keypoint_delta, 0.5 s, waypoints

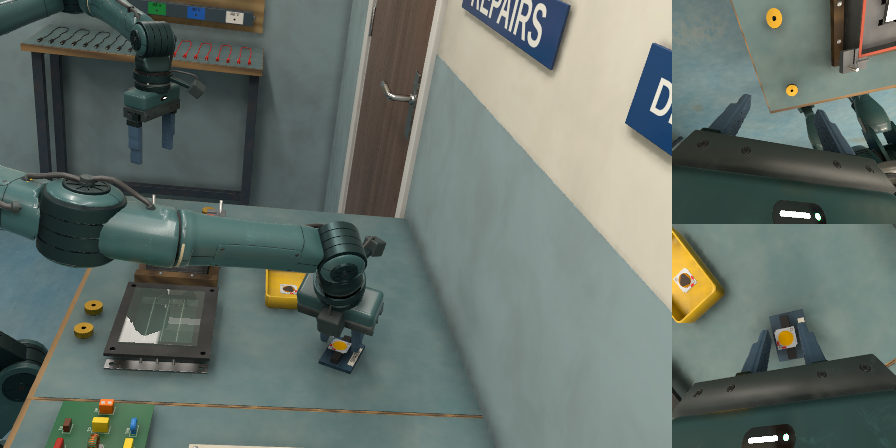R 87 595 803, 14 91 39, 94 0 -35, 38. L -287 496 1198, 0 100 -1, -37 -1 -93, 88. Base. Camera 623, 6 45 89, 99 -13 0

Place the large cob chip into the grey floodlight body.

R500500500506500498494500502 B500500500
